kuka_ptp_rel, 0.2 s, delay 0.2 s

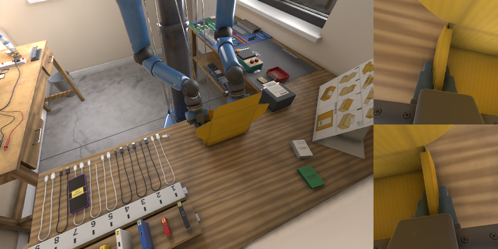R joints -23 -9 99 -15 -61 29, 468 -105 26, 53 -2 -84, -3 -100 0, 13. L joints -20 -9 98 -12 -59 23, 476 110 27, 54 -1 -84, -1 -100 1, 14. Torso joints 733. Base. Camera 881 -308 688, -59 19 -78, 39 92 -6

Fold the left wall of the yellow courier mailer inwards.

R: PTP_REL {A1 0.03, A2 -0.03, A3 0.08, A4 0.03, A5 -0.03, A6 -0.04}
R: GRIP(7.9)
L: PTP_REL {A1 -0.04, A2 -0.01, A3 0.07, A4 -0.03, A5 -0.07, A6 0.03}
L: GRIP(6.1)
